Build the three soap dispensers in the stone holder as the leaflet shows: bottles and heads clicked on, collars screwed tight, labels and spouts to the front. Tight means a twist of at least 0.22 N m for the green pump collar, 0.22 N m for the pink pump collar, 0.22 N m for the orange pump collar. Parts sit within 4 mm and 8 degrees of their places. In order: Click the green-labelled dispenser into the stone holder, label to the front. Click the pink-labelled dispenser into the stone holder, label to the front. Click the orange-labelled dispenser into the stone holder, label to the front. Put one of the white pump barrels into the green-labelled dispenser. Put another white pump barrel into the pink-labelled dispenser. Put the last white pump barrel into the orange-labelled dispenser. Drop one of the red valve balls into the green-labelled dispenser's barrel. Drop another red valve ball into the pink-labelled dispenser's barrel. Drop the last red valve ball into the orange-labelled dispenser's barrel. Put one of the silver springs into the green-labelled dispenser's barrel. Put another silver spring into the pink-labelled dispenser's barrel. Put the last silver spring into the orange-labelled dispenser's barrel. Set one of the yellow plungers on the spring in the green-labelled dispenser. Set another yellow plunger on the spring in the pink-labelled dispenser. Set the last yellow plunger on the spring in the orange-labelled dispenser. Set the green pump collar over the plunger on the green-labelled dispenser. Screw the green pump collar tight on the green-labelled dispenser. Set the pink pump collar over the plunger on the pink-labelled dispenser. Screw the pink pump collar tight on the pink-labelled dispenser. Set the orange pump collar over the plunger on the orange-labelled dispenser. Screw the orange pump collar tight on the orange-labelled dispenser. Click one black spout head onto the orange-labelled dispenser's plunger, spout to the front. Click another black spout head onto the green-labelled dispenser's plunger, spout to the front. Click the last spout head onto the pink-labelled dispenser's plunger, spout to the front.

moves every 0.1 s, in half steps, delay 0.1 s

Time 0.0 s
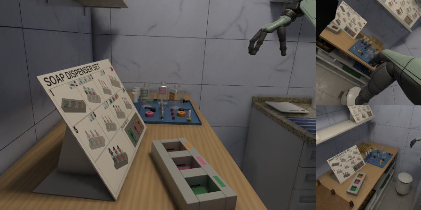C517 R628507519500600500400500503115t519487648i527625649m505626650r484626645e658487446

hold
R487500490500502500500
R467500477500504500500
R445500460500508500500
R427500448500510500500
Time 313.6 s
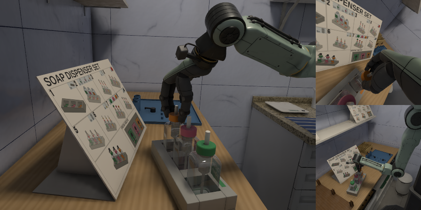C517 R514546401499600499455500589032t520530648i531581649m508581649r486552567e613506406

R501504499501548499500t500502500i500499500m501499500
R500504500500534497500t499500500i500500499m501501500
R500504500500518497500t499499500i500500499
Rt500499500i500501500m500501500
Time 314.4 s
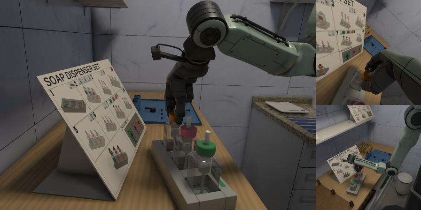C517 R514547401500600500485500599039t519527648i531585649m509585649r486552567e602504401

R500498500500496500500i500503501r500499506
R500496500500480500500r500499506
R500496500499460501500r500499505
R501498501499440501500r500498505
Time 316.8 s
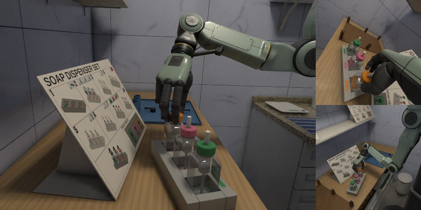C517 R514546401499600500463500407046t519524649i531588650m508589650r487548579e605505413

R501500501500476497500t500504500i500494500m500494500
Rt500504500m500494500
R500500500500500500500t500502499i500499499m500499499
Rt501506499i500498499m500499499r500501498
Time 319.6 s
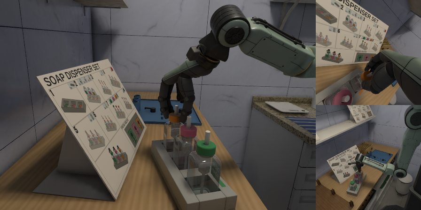C517 R514547401499600500440500580032t520530648i531580650m508581649r486551568e617507407

R501504499500562497500t502510498
R500504497500554497500t501505499i500497499m500498500
R501504499500542497500t499500500i500499500m500501500
R501504499500526497500t500499500i500501500
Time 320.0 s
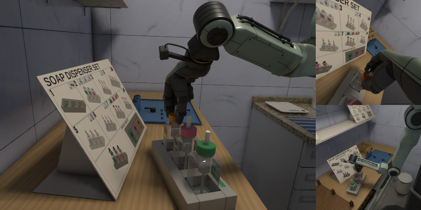C517 R514547401499600500478500598032t520530648i531581650m508582649r486551568e605505403

Rt500499500
R500502500500502500500t501499500i499501500m500501500
Rt500498500m500501500
Rt500495500i500505500m500505500r500499501
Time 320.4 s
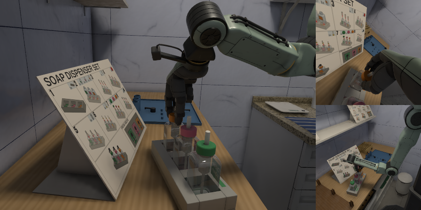C517 R514547401500600500486500599036t520529648i531583650m508584649r486551568e602505401

Rt500494500i500508499m500506500r500498506
Rr500497508
R500498500500488500500i500503500r500498508
R501496501500470500500r500499506
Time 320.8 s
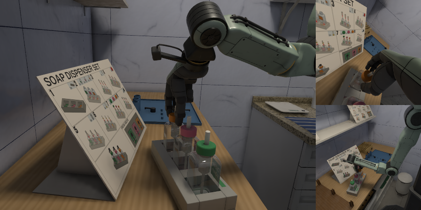C517 R514547401500600500484500599048t520523648i530591649m508590649r487549574e602505401

R501496501500450500500i500499500
R500498500500432500500i500499500
R500500500499422501500r500500501
R500500500499422501500
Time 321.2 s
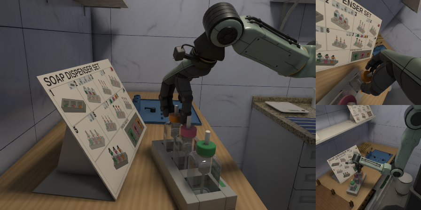C517 R514547401501600500445500584048t520523648i531590650m508590649r487548579e611506405

R501500501500426503500
R500500500500432503500
R501500499499438501500
R500500500499442501500
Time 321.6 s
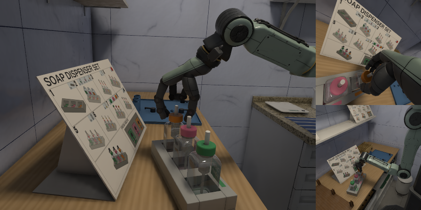C517 R514546401501600500410500543048t520522648i531590650m508590649r487548579e624507410

R500500500499442501500
R500500500499444501500
R499500501499446501500
R499500501500444500500
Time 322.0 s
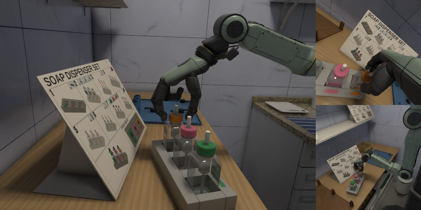C517 R514547401500600500400500501048t520522648i531590650m508590649r487548579e628507410

R500500500500444500500
R500500500500442500500
R501500501500438500500
R499498501500434500500
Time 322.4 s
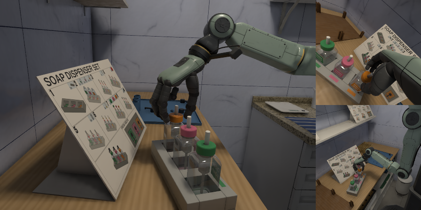C517 R514547401500600500409500458048t520522648i531590650m508590649r487548579e624507409

R500500500499430499500
R500500500499426499500
R500500503500422500500
R500500503501428499500t500502500i500497500m500498500
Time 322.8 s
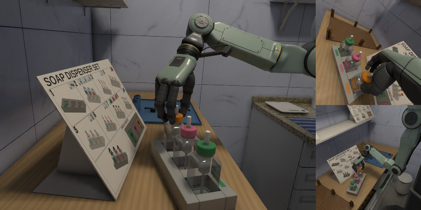C517 R514546401499600500444499417048t520522648i531590650m508590649r487548579e612506412

R500500500500444497500t500504500i500495500m500494500
R501500499500462497500m500495500
Rt500503500i500495500m500496500
Rt500503500i500495500m500496500
